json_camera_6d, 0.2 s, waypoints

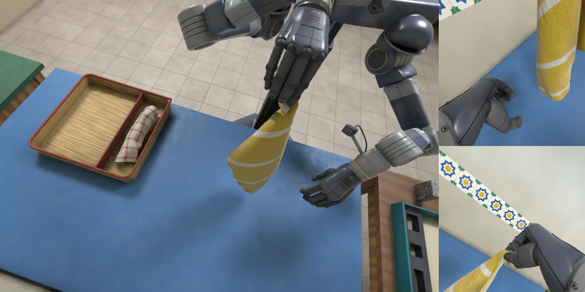R 124 -86 375, -23 80 55, -23 50 -83, 0, tips 17 37 125, 21 51 126, 5 46 125, -13 47 122, -27 49 109. L 279 121 650, -27 26 93, 68 -62 38, 44, tips 15 -17 124, 21 -76 126, 4 -76 125, -12 -77 122, -27 -79 109. Base. Camera 817, 9 -44 -89
{"right": {"position": [0.124, -0.086, 0.375], "rotation": [0.946, 0.316, -0.065, -0.226, 0.505, -0.833], "gripper": 0.000, "thumb": [0.017, 0.037, 0.125], "index": [0.021, 0.051, 0.126], "middle": [0.005, 0.046, 0.125], "ring": [-0.013, 0.047, 0.122], "little": [-0.027, 0.049, 0.109]}, "left": {"position": [0.279, 0.121, 0.650], "rotation": [-0.677, -0.735, 0.012, 0.684, -0.624, 0.377], "gripper": 0.044, "thumb": [0.015, -0.017, 0.124], "index": [0.021, -0.076, 0.126], "middle": [0.004, -0.076, 0.125], "ring": [-0.012, -0.077, 0.122], "little": [-0.027, -0.079, 0.109]}, "base": [0.000, 0.000, 0.000]}

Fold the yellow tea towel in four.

{"right": {"position": [0.126, -0.086, 0.376], "rotation": [0.952, 0.302, -0.057, -0.211, 0.510, -0.834], "gripper": 0.000, "thumb": [0.017, 0.056, 0.119], "index": [0.020, 0.040, 0.122], "middle": [0.004, 0.043, 0.123], "ring": [-0.013, 0.047, 0.122], "little": [-0.027, 0.049, 0.109]}, "left": {"position": [0.280, 0.122, 0.651], "rotation": [-0.672, -0.741, 0.015, 0.691, -0.619, 0.374], "gripper": 0.044, "thumb": [0.015, -0.016, 0.124], "index": [0.021, -0.076, 0.126], "middle": [0.004, -0.076, 0.125], "ring": [-0.012, -0.076, 0.122], "little": [-0.028, -0.079, 0.109]}, "base": [0.000, 0.000, 0.000]}
